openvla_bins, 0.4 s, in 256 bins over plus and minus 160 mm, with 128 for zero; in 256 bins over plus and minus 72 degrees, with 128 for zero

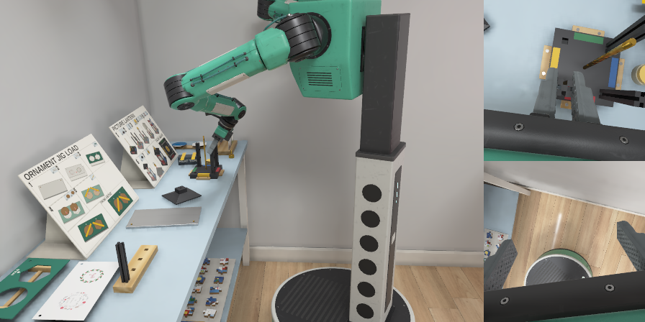R 466 -513 1911, -10 78 62, 96 -8 26, 110. L -132 -46 1708, -50 79 35, 13 -33 93, 15. Base. Camera 637, -5 -94 -33

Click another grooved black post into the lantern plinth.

128 128 128 128 128 128 255 127 124 127 128 128 128 1 128 128 128
